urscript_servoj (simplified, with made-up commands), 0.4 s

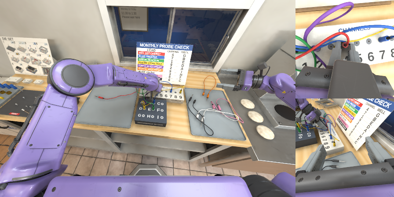R joints 131 83 42 82 11 -71 96, 563 -412 226, 52 81 -28, 85 -46 25, 94. L joints 117 -4 42 78 -71 -33 66, 624 -65 68, 52 -24 -82, -42 -91 0, 20. Torso joints 826. Base. Head 0 52. Camera 122 1 596, 62 0 -78, 0 -100 0
right: servoj([2.2779, 1.4420, 0.7300, 1.4229, 0.1842, -1.2310, 1.6677])
right: rq_move(0)
left: servoj([2.0463, -0.0727, 0.7294, 1.3609, -1.2436, -0.5763, 1.1485])
left: rq_move(201)
set_torso([0.826])
set_base([0.000, 0.000, 0.0000])
set_head([-0.0013, 0.8993])

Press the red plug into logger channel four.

right: servoj([2.2671, 1.4290, 0.7284, 1.4092, 0.2019, -1.2346, 1.6581])
left: servoj([2.0322, -0.0825, 0.7239, 1.3382, -1.2440, -0.5767, 1.1510])
left: rq_move(196)
set_base([0.000, 0.000, 0.0003])
set_head([-0.0010, 0.8970])
